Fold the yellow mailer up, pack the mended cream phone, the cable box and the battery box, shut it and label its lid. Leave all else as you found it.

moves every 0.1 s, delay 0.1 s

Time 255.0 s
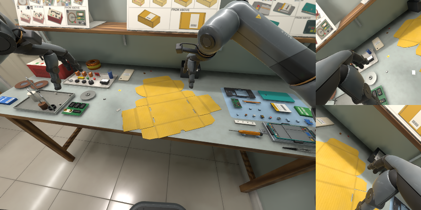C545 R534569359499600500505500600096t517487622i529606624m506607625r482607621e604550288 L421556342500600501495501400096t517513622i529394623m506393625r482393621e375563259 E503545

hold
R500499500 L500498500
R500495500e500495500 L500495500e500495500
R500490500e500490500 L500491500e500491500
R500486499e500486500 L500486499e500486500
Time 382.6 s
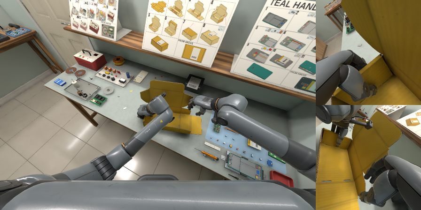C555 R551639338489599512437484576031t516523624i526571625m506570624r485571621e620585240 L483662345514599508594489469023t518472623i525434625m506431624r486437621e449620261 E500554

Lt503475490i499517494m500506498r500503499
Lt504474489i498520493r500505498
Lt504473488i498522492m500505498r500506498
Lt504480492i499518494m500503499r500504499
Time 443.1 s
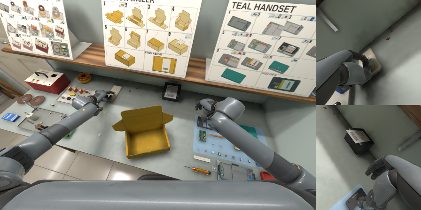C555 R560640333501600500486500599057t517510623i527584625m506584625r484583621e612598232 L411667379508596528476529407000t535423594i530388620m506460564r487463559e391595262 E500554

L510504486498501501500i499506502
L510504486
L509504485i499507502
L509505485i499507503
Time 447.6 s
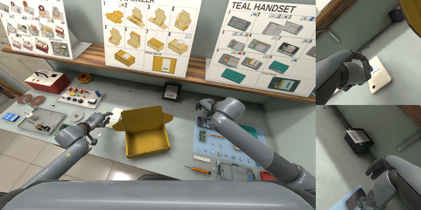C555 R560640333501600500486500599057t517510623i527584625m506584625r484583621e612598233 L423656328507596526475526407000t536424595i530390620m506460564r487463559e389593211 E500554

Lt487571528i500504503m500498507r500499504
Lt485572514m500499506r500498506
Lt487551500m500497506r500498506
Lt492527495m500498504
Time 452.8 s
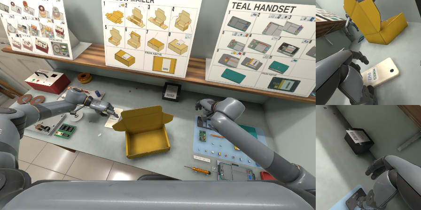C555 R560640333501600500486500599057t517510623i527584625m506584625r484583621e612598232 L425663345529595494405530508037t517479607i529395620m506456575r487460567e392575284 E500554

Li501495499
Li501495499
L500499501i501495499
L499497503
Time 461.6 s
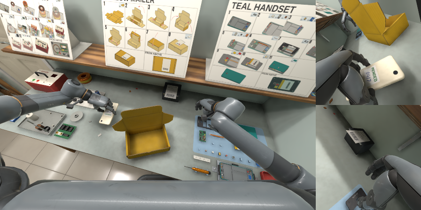C555 R560640333501600500486500599057t517510623i527584625m506584625r484583621e612598233 L424651347515599498401515508037t517484610i528406624m506456575r487460567e386563282 E500554

L503480507500485500500
L503482508500482499500
L504482507500482499500
L504482507500483500500
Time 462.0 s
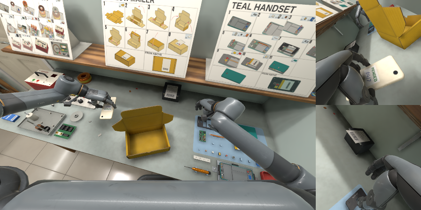C555 R560640333501600500486500599057t517510623i527584625m506584625r484583621e612598232 L426642350515599501402515485037t517484610i528406624m506456575r487460567e382556276 E500554

L504483507500484500500
L503489504500490500500
hold
hold
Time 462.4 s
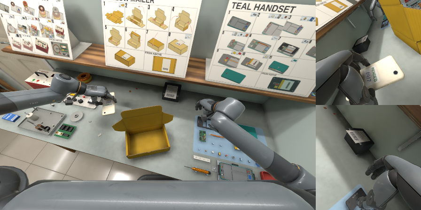C555 R560640333501600500486500599057t517510623i527584625m506584625r484583621e612598233 L427636352514599504407515467037t517484610i528406624m506456575r487460567e379551272 E500554

L499500501500500499500
hold
hold
B499500500
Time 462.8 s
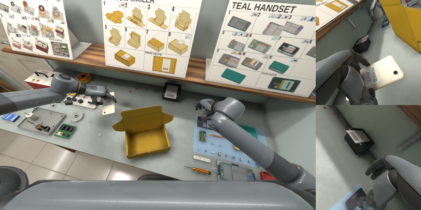C555 R560640333501600500486500599057t517510623i527584625m506584625r484583621e612598232 L427636352515599504407516467037t517484610i528406624m506456575r487460567e379551272 E500554

B492500503
L500499499 B480500509
B466499516
B454499521
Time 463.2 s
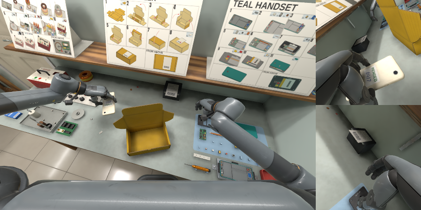C555 R560641332501600500486500599057t517510623i527584625m506584625r484583621e611598231 L427637351515599503407515467037t517484610i528406624m506456575r487460567e379551272 E500554

L499496494501499500500 B446499523
B442499524
R500500500 B442499525
B447499523
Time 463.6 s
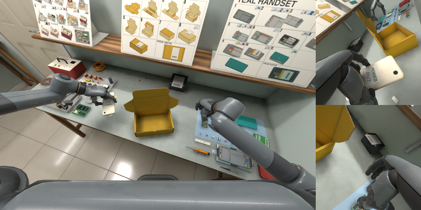C555 R560640333501600501486500599057t517510623i527584625m506584625r484583621e612598235 L427636352515599504407515467037t517484610i528406624m506456575r487460567e380551277 E500554

B454499520
B465499515
R501501502 B479500508
hold
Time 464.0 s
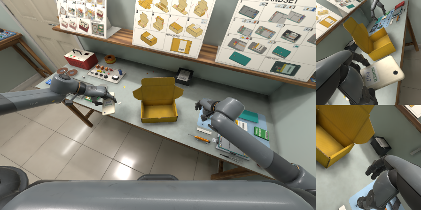C555 R560640334501600501486499599057t517510623i527584625m506584625r484583621e612598235 L427636353515599504407516467037t517484610i528406624m506456575r487460567e380551275 E500554

R502503504
hold
hold
hold
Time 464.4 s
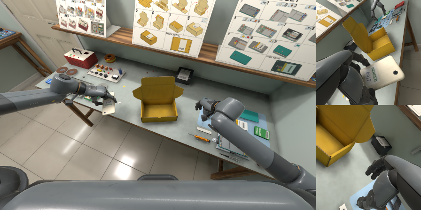C555 R560641333501600500486500599057t517510623i527584625m506584625r484583621e611598231 L427636352515599504407515467037t517484610i528406624m506456575r487460567e379551270 E500554

L500498498
hold
hold
hold
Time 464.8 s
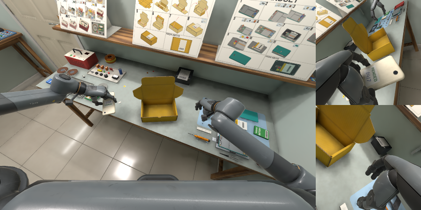C555 R560640333501600501486500599057t517510623i527584625m506584625r484583621e612598232 L427636352515599504407515467037t517484610i528406624m506456575r487460567e379551272 E500554

hold
L515498494500493501500
L530498489499485502500
L537498487499483503500
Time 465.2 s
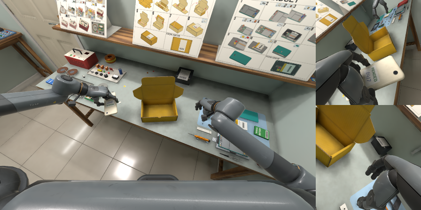C555 R560640333501600500486500599057t517510623i527584625m506584625r484583621e612598232 L431636351514599504410514460037t517484610i528406624m506456575r487460567e379550271 E500554

L537497487499483503500
L536497487499483503500
L534497488499483502500
L531497489500485501500
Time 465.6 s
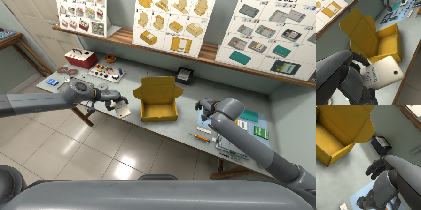C555 R560640333501600500486500599057t517510623i527584625m506584625r484583621e612598232 L447636345508600505423509437037t517484610i528406624m506456575r487460567e379544270 E500554

L527497491500487501500
L525498494499488502500
L524500502499486502500e538466538
L524502509500483501500e538480535
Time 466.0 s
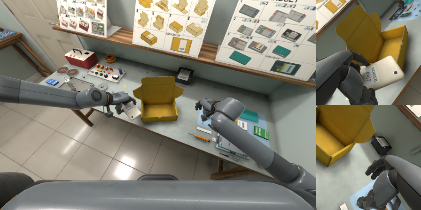C555 R560640333501600500486500599057t517510623i527584625m506584625r484583621e612598232 L460635342505600506438508422037t517484610i528406624m506456575r487460567e389529283 E500554

L526504509500482501500e536490531
L528503507501482501500e533497527
L529502503501482500500e527504522
L530500501501483500500e522509519
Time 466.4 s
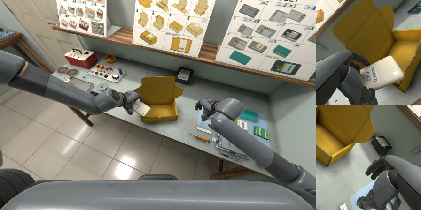C555 R560640333501600500486500599057t517510623i527584625m506584625r484583621e612598232 L471637345503600507461508408037t517484610i528406624m506456575r487460567e404524296 E500554

L529499497500483500500e521512517
L528499496500483500500e521514516
L529503499500482500500e519522516
L531507504501482500500
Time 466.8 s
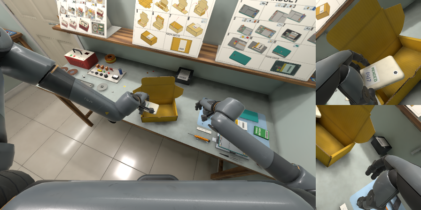C555 R560640333501600500486500599057t517510623i527584625m506584625r484583621e612598232 L483637345501600507486508401037t517484610i528406624m506456575r487460567e414528304 E500554

L533511509501483500500
L534514513500484500500
L530518516500487500500
L522518516501492499500e529520507
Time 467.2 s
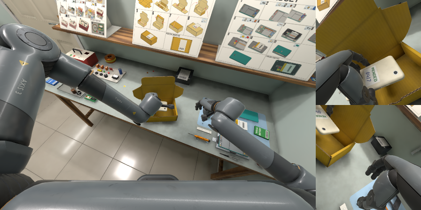C555 R560640333501600500486500599057t517510623i527584625m506584625r484583621e611598232 L497643349499600507512507401037t517484610i528406624m506456575r487460567e428538311 E500554

Re500499500 L511510509501497499500
L503502503
hold
L499500499500500500500
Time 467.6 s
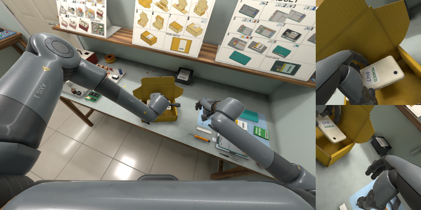C555 R560640333501600500486500599057t517510623i527584625m506584625r484583621e612598232 L501647352499600507517508402037t517484610i528406624m506456575r487460567e437544313 E500554

hold
hold
L500510502500499500500
L500521504500498500500
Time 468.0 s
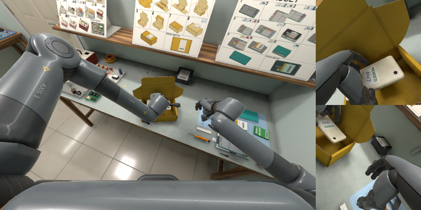C555 R560640333501600500486500599057t517510623i527584625m506584625r484583621e611598232 L501647353499600508517508402037t517484610i528406624m506456575r487460567e437544313 E500554

L501526503
L501526501
L500527499
L500525499e508518499
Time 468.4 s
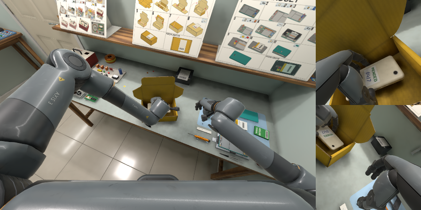C555 R560640333501600500486500599057t517510623i527584625m506584625r484583621e612598232 L501659354498600507519507402037t517484610i528406624m506456575r487460567e440553313 E500554

L500514499
hold
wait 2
L500502500
L500504500
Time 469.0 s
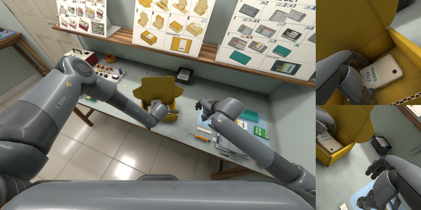C555 R560640333501600500486500599057t517510623i527584625m506584625r484583621e612598232 L501664354498600507519508402037t517484610i528406624m506456575r487460567e442557313 E500554

L500499500
hold
hold
hold
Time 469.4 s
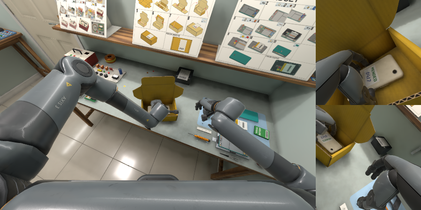C555 R560640333501600500486500599057t517510623i527584625m506584625r484583621e612598232 L501664354498600508519508402037t517484610i528406624m506456575r487460567e441557313 E500554

hold
hold
Lt500499500i500497501
Li500499501
